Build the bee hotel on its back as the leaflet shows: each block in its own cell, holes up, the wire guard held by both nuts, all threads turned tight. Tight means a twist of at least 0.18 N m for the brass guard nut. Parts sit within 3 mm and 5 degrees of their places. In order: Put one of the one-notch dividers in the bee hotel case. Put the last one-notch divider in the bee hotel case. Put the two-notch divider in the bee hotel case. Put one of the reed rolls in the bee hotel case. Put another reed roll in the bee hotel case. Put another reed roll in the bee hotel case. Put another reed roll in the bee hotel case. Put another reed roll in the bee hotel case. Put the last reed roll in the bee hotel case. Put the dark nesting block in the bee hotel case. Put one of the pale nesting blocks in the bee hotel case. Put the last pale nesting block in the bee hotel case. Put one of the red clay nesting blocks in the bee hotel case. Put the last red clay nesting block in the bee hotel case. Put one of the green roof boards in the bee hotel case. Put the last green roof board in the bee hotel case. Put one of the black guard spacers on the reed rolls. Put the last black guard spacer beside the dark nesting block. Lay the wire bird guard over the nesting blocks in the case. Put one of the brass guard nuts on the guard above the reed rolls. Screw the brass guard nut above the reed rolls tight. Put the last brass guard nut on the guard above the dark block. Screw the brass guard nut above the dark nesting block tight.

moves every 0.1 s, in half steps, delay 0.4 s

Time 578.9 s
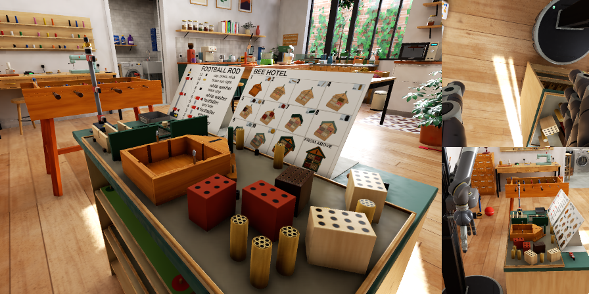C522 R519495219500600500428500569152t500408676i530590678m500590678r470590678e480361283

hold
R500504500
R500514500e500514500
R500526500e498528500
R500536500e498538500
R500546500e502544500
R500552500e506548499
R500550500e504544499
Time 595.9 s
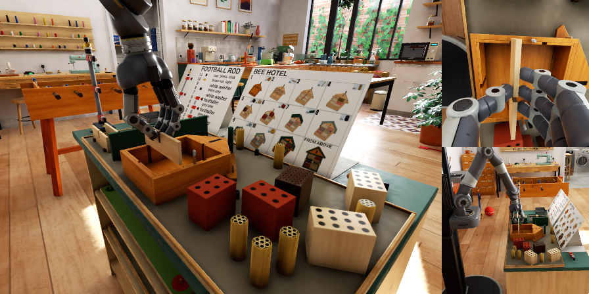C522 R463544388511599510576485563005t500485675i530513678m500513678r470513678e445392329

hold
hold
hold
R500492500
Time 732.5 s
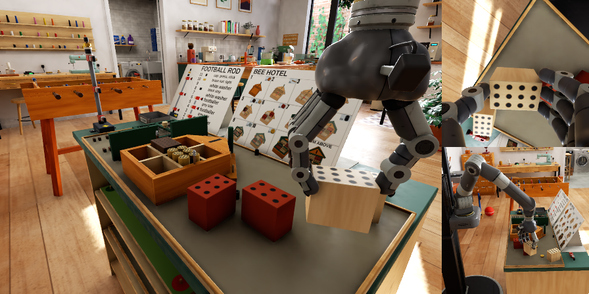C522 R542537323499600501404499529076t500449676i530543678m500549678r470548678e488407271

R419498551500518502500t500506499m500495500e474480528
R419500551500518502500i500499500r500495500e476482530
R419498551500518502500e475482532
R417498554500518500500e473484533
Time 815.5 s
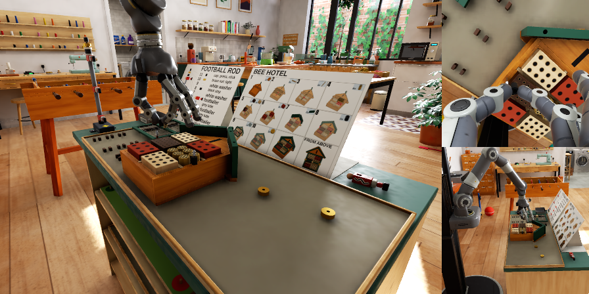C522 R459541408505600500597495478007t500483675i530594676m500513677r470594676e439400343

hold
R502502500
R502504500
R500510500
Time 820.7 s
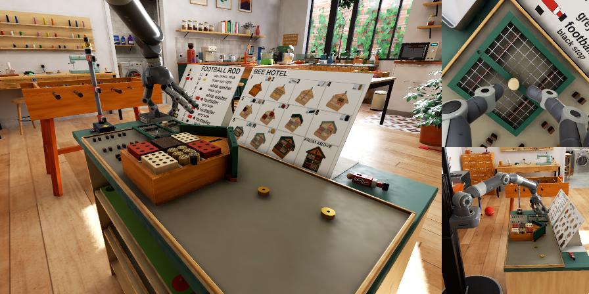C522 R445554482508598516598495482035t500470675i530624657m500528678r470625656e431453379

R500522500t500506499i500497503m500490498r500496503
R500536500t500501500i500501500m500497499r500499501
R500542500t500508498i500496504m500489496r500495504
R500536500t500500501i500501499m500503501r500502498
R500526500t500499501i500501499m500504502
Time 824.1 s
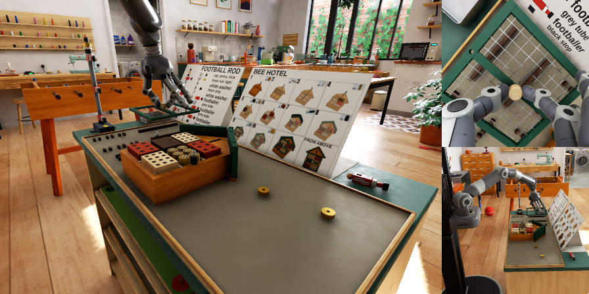C522 R447543475508598516598495482016t500479675i530598675m500519678r470602674e433437373

R527500403
R527500403m500490497
R529500400t500507498
R529500400t500506498m500491497
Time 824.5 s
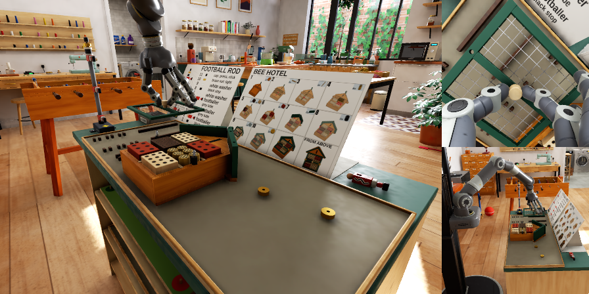C522 R453538454507598517598496482016t500479676i530596676m500518678r470602674e437417360

R529498402
R529500402t500505498m500492497
R529500402
R529500402i500501499r500507496
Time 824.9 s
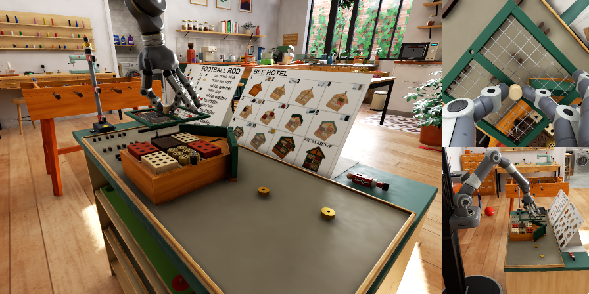C522 R459538432507598517598496482017t500479676i530595677m500519678r470602674e440405348

R528502407i500502499
R525504413
R517510439
R509516466498500502500
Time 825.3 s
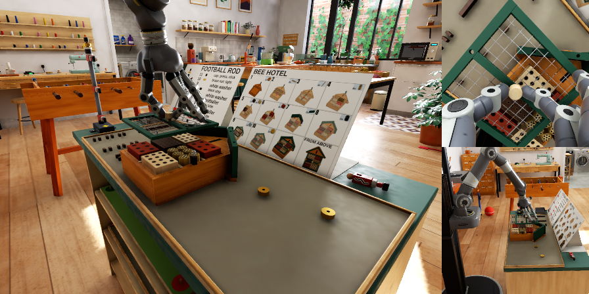C522 R466538410507598517598496482017t500479676i530595677m500519678r470602674e442396336

R504514485
R501506496498500500500i500499500
hold
hold
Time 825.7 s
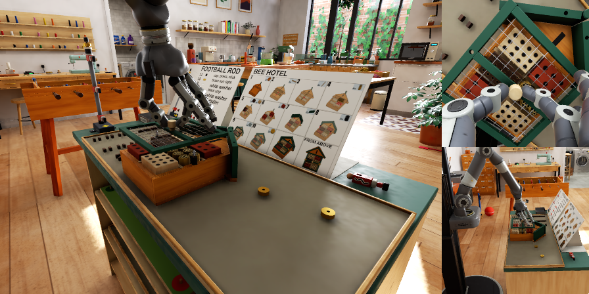C522 R471540392507598517598496482017t500479676i530597676m500519678r470607671e445392327

R500500500499502496500
R500500500499502494500
R498508502
R500514500
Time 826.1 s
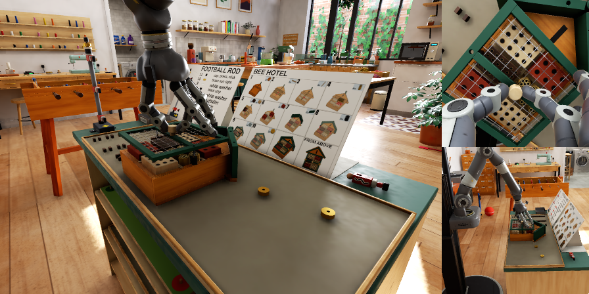C522 R472541390506599516598497482017t500479676i530596676m500519678r470607671e446392327

R502510500
hold
Ri500499501r500501499
hold
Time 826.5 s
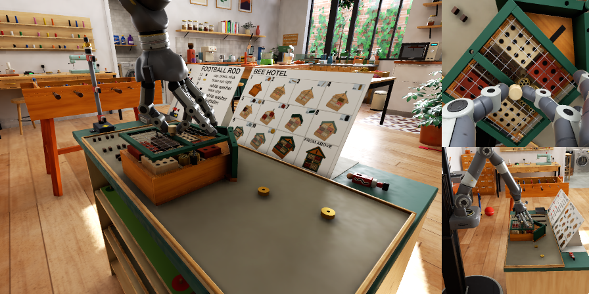C522 R471542391509598515598494482017t500479676i530596676m500519678r470607671e444392329

R500500498
R500504498
R500510500502500500500
R500512502
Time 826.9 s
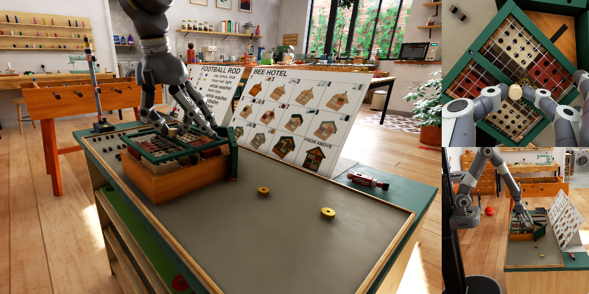C522 R472544391509598515598494481017t500479676i530596676m500519678r470606671e444393330

R500510500t500504499m500494498r500504498
R500504500t500501499m500498499r500501499
Rt500499500m500501500r500499500
Rt500498500m500502500r500499501
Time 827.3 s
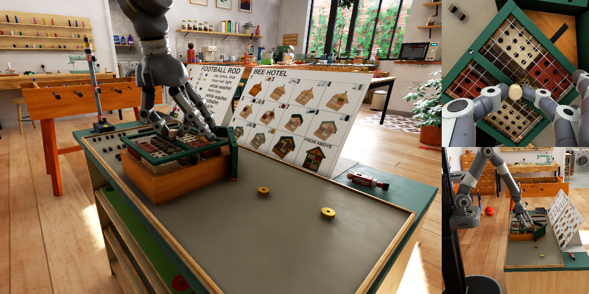C522 R472544390509598515598494482017t500479676i530595677m500519678r470603673e445393331

Rt500497500m500503500r500496502
R500500500t500496500m500503500
Rt500497500i500509496m500503500r500506497
Ri500517491r500515490
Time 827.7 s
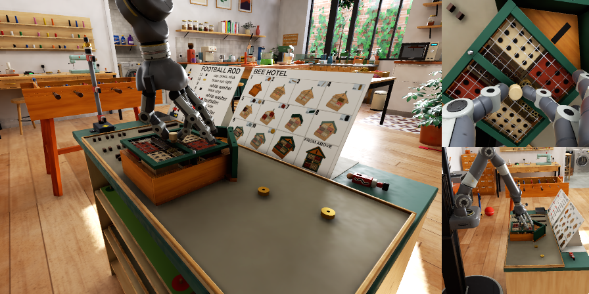C522 R472546391509598516598494481019t500478676i530595677m500520678r470603673e445394332

Ri500517490r500516489
Ri500513491m500501500r500514490
Ri500511492r500511491
Ri500512491r500508494
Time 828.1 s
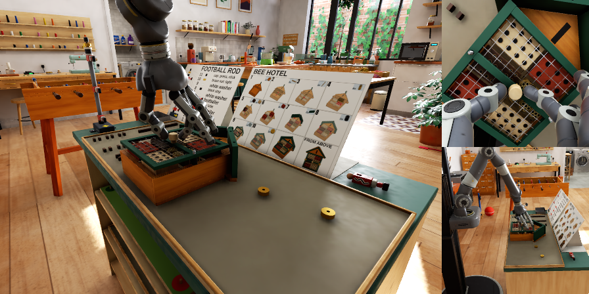C522 R472546391509598516598494481026t500474676i530600675m500523678r470604673e445394332

hold
R500498500r500504497
R500488500i500503497
R500478500
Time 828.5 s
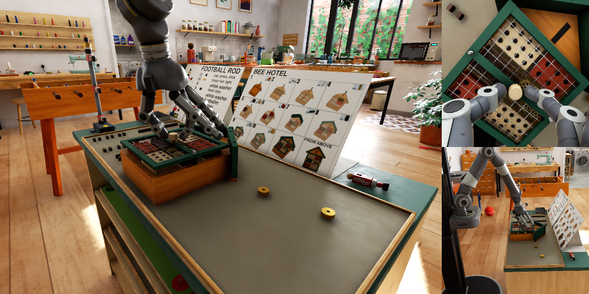C522 R472546391509598516598494481027t500474676i530616665m500524678r470621660e445394332

R500474498i500503497
R500476498i500504496
R500484500
hold
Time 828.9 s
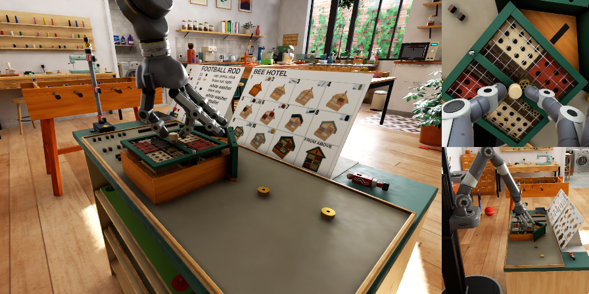C522 R472544391509598516598494481028t500474676i530622660m500525678r470625657e445394331

hold
Rt500499500
Rt500490504m500509503
Rt500471507m500531506
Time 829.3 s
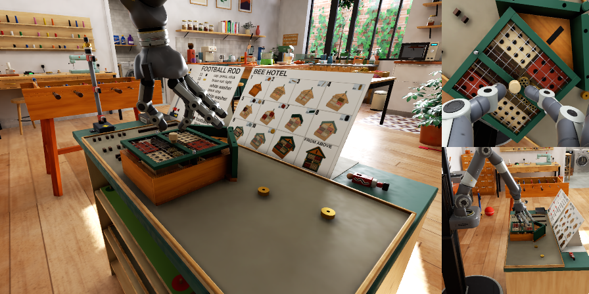C522 R471540390509598516598494481028t500474676i530622660m500525678r470624658e443391327

Rt500448504m500552503
Rt500444497m500553497
Rt500461494m500537493
hold
Rt500488496
hold
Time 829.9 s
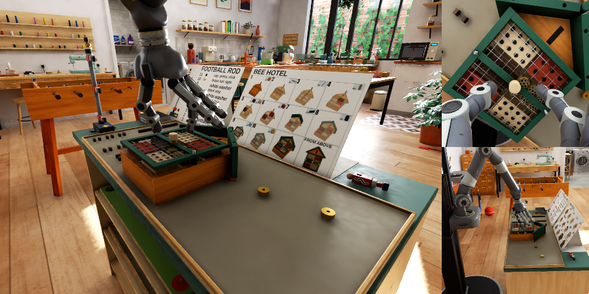C522 R471540390509598516598494481081t500449683i530622660m500553685r470624658e443391327

R502498500t500501499i500503497m500496500
R508494497t500512499m500487500
R517490493
R532488487498500500500t500509499m500489500e522498482
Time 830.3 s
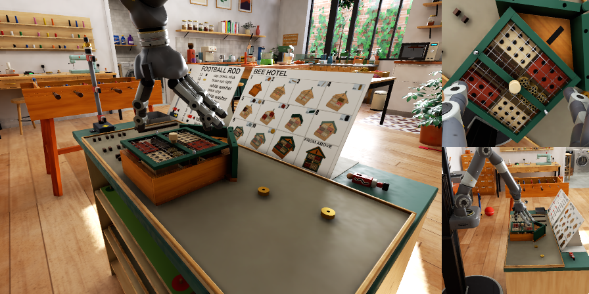C522 R471540390509598516598494481152t500411677i530622660m500589678r470624658e443391327

R548490480496500503500t500508499m500489500e531500481
R562494472496500503500t500508500m500488500
R568496469496498503500t500507500m500488500
R570496469496498503500t500507500m500488500
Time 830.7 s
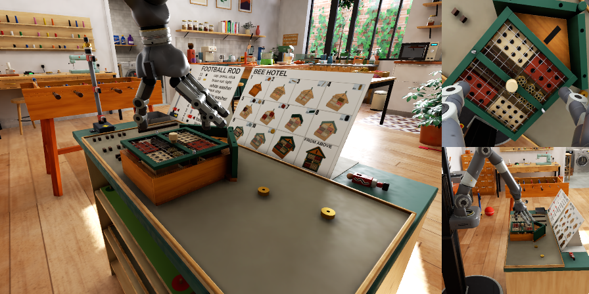C522 R473539390509598516598494481137t500418677i530621660m500578678r470624658e444391326

R572500468494500503500t500507500m500488500
R572500468494500503500t500508500m500488500
R572500468494500503500t500509500m500488499
R572502466494500503500t500509500m500488494
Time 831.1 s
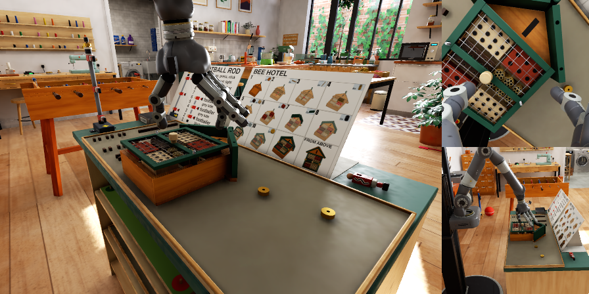C522 R484538385508599514598495482118t500425676i530621660m500567678r470624658e451391322

R570508469494500501500t500510499m500488488
R568518471494498501500t500510500m500487484
R562530472494498503500t500510500m500489488
R555544475496500503500t500510499m500497493
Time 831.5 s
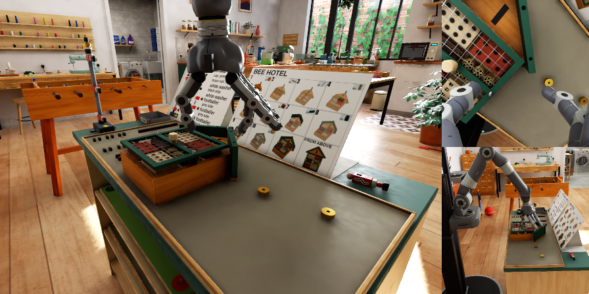C522 R502537377505599510598497483093t500434676i530621660m500551678r470624658e460394319

R546556481496500501500t500511492m500498498
R534566486496500501500t500512488m500498500
R523570492496500501500t500512484e546548521
R513566494496500501500t500511490m500499500
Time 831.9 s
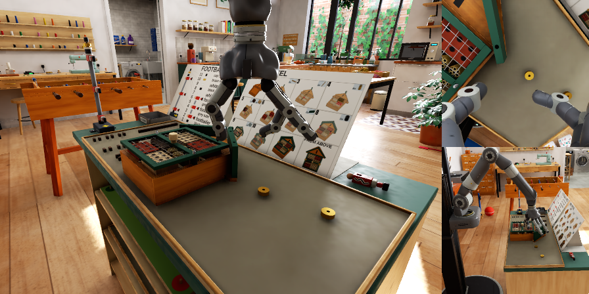C522 R517541370502600505599499484065t500445676i530621660m500533662r470624658e469399320

R506558497498500500500t500504500i500502498m500493498r500499500
R502544500t500496503i500504496m500499500r500501499
R500528500498500500500t500499497i500504496
R500512498t500502496m500503501
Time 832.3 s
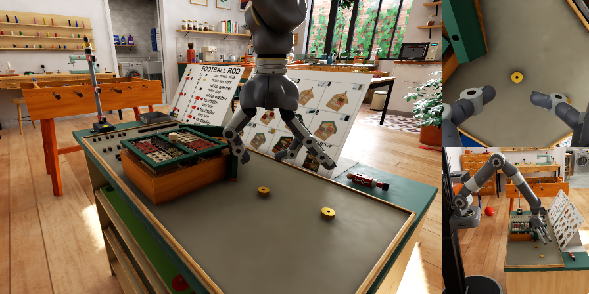C522 R525556367500600502599500484047t500460665i530621660m500531660r470624658e480409324

R500502500t500504496
Rt500503499m500501500
Rt500500499i500504496m500496499
R500502500t500504500i500505496m500498500
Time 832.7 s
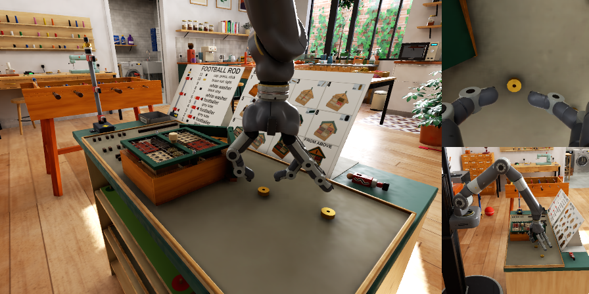C522 R526566367499600500599501484042t500463662i530620661m500528660r470622660e485416328

R500510500t500503499i500504497m500497499r500501499
R500518500t500504500i500505496m500500501r500502498
R500528500t500501499i500502498m500497499r500501499
R500534500t500502500i500502498m500501500r500503497
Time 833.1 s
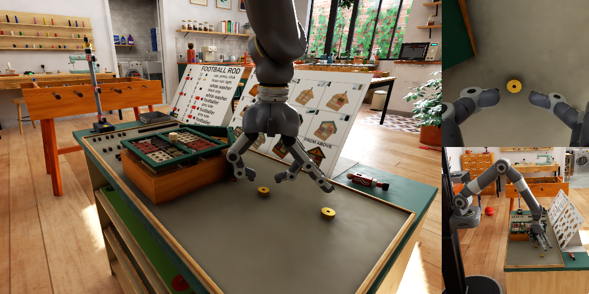C522 R526566367500600500599500484040t500466658i530620661m500529660r470623659e485416328

R500532500t500501500m500501500
R500524498
R500512498r500504496
hold
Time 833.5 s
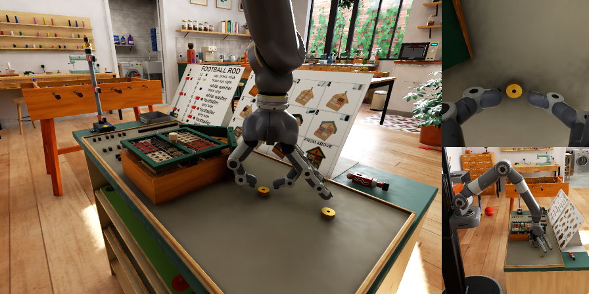C522 R526571367499600500599501484034t500469658i530623659m500526660r470622660e486419329

Ri500503497
Rt500504500i500502498m500496500r500503497
Rt500505500
Rm500496500
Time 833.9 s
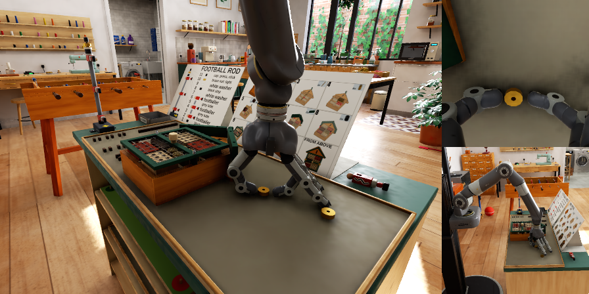C522 R526575366500600500599500484034t500470658i530622659m500527660r470622659e488422331

Rt500504500m500496500
Rm500496500
Rt500503500i500503497m500496500r500503497
Rt500499500m500499500
Rt500500499i500501499m500497499r500501499
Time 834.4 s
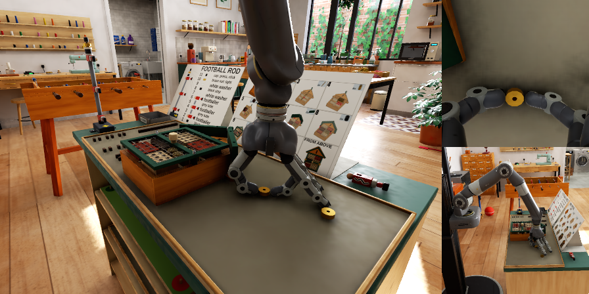C522 R526575366500600500599500484027t500474658i530622660m500524660r470622660e488422331

Rt500501499i500496503m500496498r500497503
R500494500t500503499i500494505m500495498r500494505
R498486500500500500500i500493505r500493505
R498482500i500495504r500494505
R500480500t500503499i500497502r500496503
R502480500r500494504
R500482500r500496502
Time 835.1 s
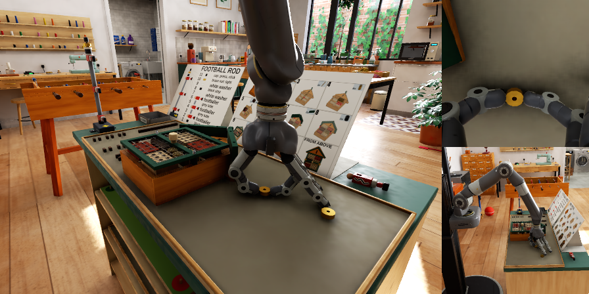C522 R527575366500600500599500484022t500475658i530617663m500520659r470619662e488422331

R500488502i500498501m500495499r500497502
Ri500497502r500496502
Rt500503499i500496502r500495503
Ri500496502m500495498r500496502
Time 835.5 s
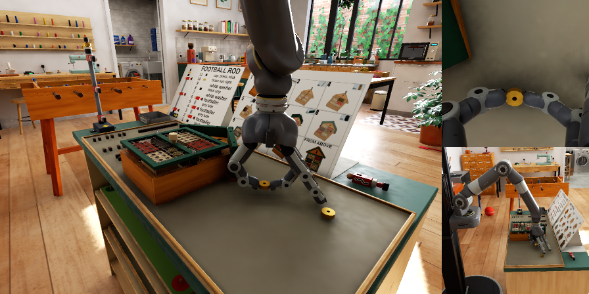C522 R526571366500600500599500484022t500475658i530611668m500520659r470613667e486419330

R500498498i500497502r500496502
R500486498i500496502
R498468500i500496502r500496502
R492446501502500500500
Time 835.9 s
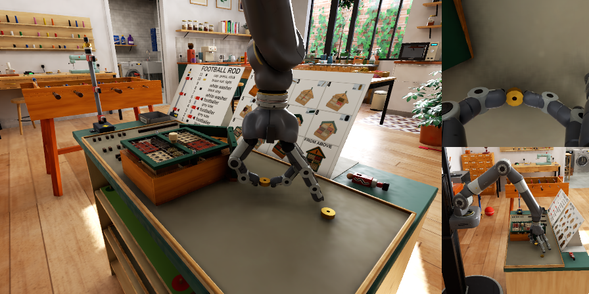C522 R526569367500600500599500484022t500475658i530607670m500520660r470605671e485418329

R482430503i500497501
R464426506
R445432509502500502500
R429450511
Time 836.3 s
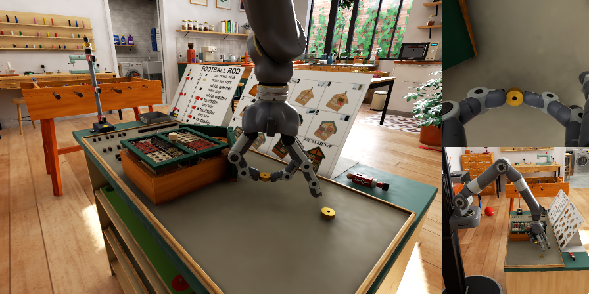C522 R526564367500600500599500484022t500475658i530602673m500520660r470601673e484416328

R417470513502500502500
R411488516e459474496
R409498514
R415502513502500502500
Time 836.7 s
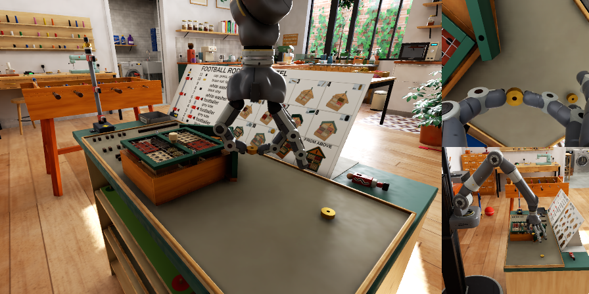C522 R517549368500600502599500484022t500475658i530600674m500520660r470600674e474404323

R423504512
R449512508
R474516504
R490512502
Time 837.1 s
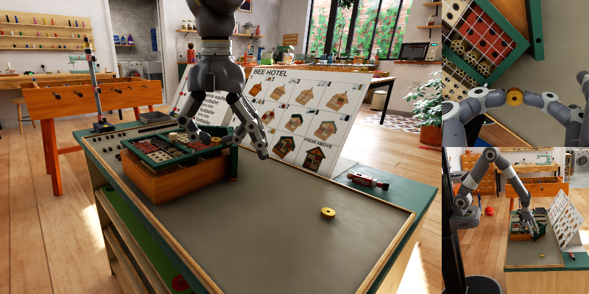C522 R497546371500600503599500484022t500475658i530600674m500520660r470600674e464397323

hold
hold
hold
R500502500
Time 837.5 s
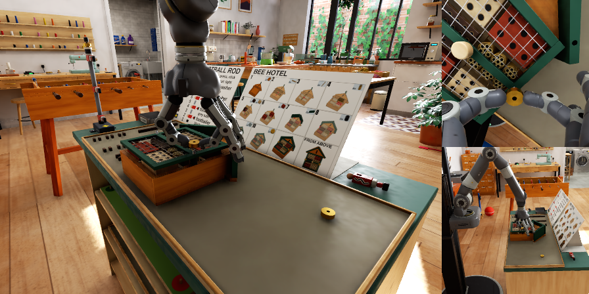C522 R487549373500600504599501484022t500475658i530600674m500520660r470600674e459396325

R500504500
R500510500
R500514500
R500510500
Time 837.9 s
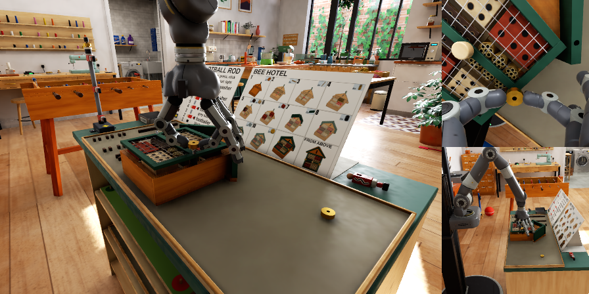C522 R487549373500600504599501484022t500475658i530600674m500520660r470600674e459396325

hold
hold
R500500500500548500500t500505498i500502499m500491496r500502499
R498500500502596500500t500509496m500486493r500501499
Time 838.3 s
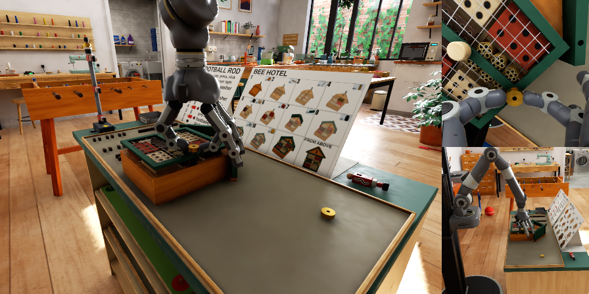C522 R487551373499600504599501484022t500475658i530600674m500520660r470600674e460397326

R498500500502610500500t500510496i500499501m500486493r500498501
R498500500500612500500i500496502m500485492r500496502
R498500500500612500500t500509496i500495503r500495502
R498498500500612498500i500496502e456504531
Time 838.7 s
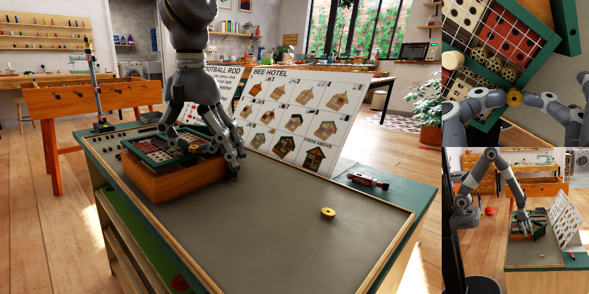C522 R487551373500600504591501459020t500476658i530600673m500519660r470601674e459397328

R500498500500612500500i500497501
R500500500502602500500t500507497i500499500m500488495
R500500500500562498500t500502499i500501500m500496498
R500498500500512498500t500499500i500502499m500501500r500501500
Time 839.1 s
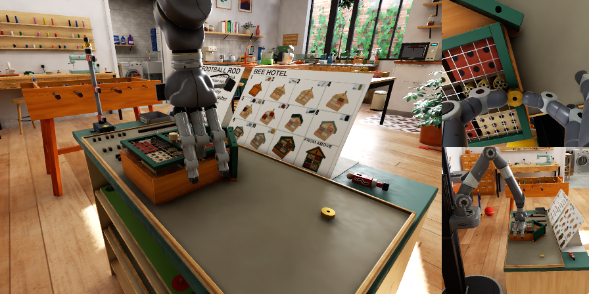C522 R487552372504600503528502404018t500477658i530597675m500519659r470596675e449397335

R500500500498452500500t500498500m500502500
R500500500498406502500t500497500m500502500
R502500500498390502500
R502500500498388502500
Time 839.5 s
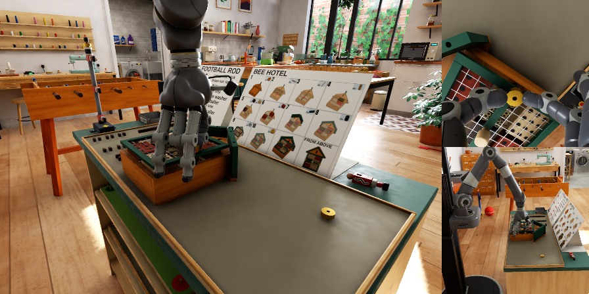C522 R487551372505600501468502405020t500477658i530596676m500520660r470595676e442399340

R502500500496388503500i500502499m500501500r500502499
R502500500496390501500i500513493r500515492
R500500500496390501500i500517490m500502500r500517490
R500500500496398501500t500506500i500524483m500496500r500524483
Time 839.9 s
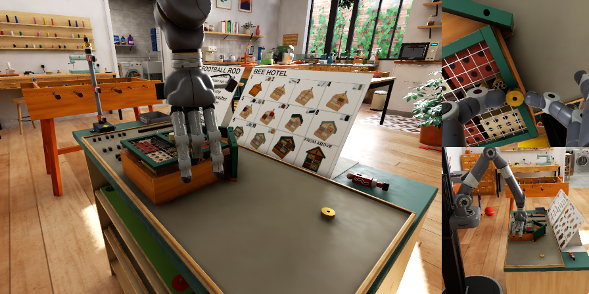C522 R487552372503600502536501407025t500474658i530597675m500522660r470596675e448398336

R502500500498438500500m500495500
R500500500500488502500m500495500
R500500500500548502500t500500499m500499499e495500505
R502500498500594500500t500503498i500500501m500494497r500499501
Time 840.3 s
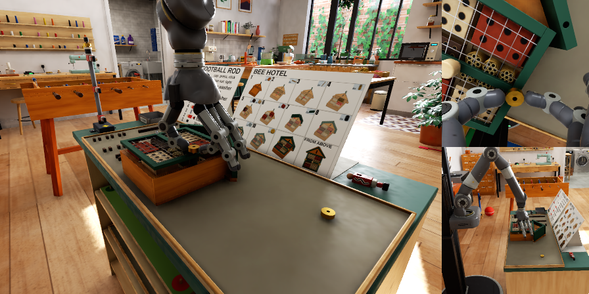C522 R487552373502600501594499467027t500473658i530610668m500523660r470610668e456398331

R502500500500610500500t500506496i500497503m500488494r500495504
R500500500502612500500t500510495i500493506m500485493r500492506
R500500500502612500500i500493506m500486493r500492506
R500498500502612500500t500510495i500492506m500486493r500492506
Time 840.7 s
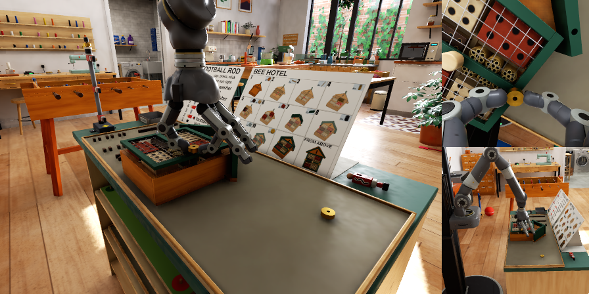C522 R487552372501600500591499459021t500476658i530624657m500520660r470624657e457398330

R500498500500610500500i500492506r500492505e469504521
R500500500500602500500t500508497i500495503m500489495r500495503
R500498500500562500500t500502499i500502499m500496499r500502499
R500498500500510500500t500499500i500506496m500501500r500506496
